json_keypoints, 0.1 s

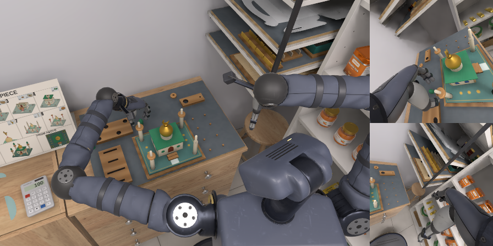R 330 0 444, 0 0 -100, 87 -50 0, 96, tips 15 -12 123, 21 106 124, 4 106 125, -13 107 122, -28 104 102. L 523 393 170, -1 1 -100, -68 73 1, 42, tips 15 -18 124, 24 -75 125, 7 -75 125, -10 -40 65, -21 -39 59. Base. Camera -198 250 1077, 61 -4 -79, -3 -100 2
{"right": {"points": [329.5, 0.7, 563.7, 279.6, 29.4, 443.4, 380.2, -28.4, 443.9], "thumb": [14.9, -12.0, 123.1], "index": [21.1, 105.7, 124.2], "middle": [4.0, 106.3, 125.3], "ring": [-12.5, 106.7, 121.6], "little": [-28.2, 104.4, 102.2]}, "left": {"points": [523.6, 391.9, 290.2, 501.8, 415.7, 170.6, 544.0, 370.5, 169.9], "thumb": [15.0, -18.3, 123.9], "index": [23.5, -75.0, 125.2], "middle": [6.5, -75.4, 124.7], "ring": [-9.8, -40.0, 65.5], "little": [-21.3, -38.7, 58.6]}, "base": [0.0, 0.0, 0.000]}

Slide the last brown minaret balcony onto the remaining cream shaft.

{"right": {"points": [329.7, 0.2, 563.6, 279.9, 28.9, 443.4, 380.5, -28.9, 443.9]}, "left": {"points": [557.2, 386.3, 312.8, 532.4, 408.2, 193.3, 579.2, 367.2, 192.4], "thumb": [15.0, -17.7, 124.4], "middle": [6.5, -75.0, 124.6], "ring": [-9.8, -40.0, 65.9], "little": [-20.9, -38.6, 58.6]}}
